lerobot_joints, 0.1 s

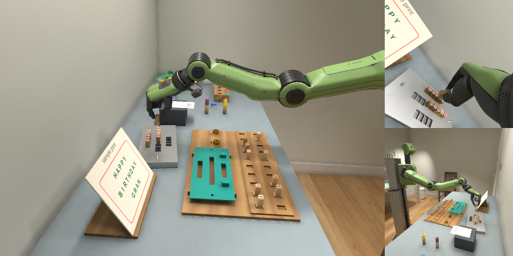R joints 63 30 42 -62 -8, 705 -538 135, 1 -35 -94, 94 -31 13, 1, tips 15 35 124, 16 57 125, 7 45 62, -10 43 56. Torso joints 616. Base. Camera 928 269 482, -36 -83 -42, -92 39 3
{"j1.pos": 62.9, "j2.pos": 29.7, "j3.pos": 41.8, "j4.pos": -61.6, "j5.pos": -8.3, "grip.pos": 2, "thumb_x.pos": 15.0, "thumb_y.pos": 34.6, "thumb_z.pos": 124.0, "index_x.pos": 15.9, "index_y.pos": 57.2, "index_z.pos": 125.1, "middle_x.pos": 6.6, "middle_y.pos": 44.9, "middle_z.pos": 62.5, "ring_x.pos": -9.9, "ring_y.pos": 42.5, "ring_z.pos": 55.7, "t1.pos": 616.2, "forward.pos": 0.0, "left.pos": 0.0, "turn_left.pos": 0.0}

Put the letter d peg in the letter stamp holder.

{"j1.pos": 62.7, "j2.pos": 29.7, "j3.pos": 42.1, "j4.pos": -61.8, "j5.pos": -8.2, "grip.pos": 0, "thumb_x.pos": 16.1, "thumb_y.pos": 48.3, "thumb_z.pos": 119.0, "index_x.pos": 17.8, "index_y.pos": 45.0, "index_z.pos": 120.5, "middle_x.pos": 6.6, "middle_y.pos": 44.8, "middle_z.pos": 62.3, "ring_x.pos": -9.9, "ring_y.pos": 42.6, "ring_z.pos": 55.6, "t1.pos": 616.2, "forward.pos": -0.5, "left.pos": 0.0, "turn_left.pos": -0.1}
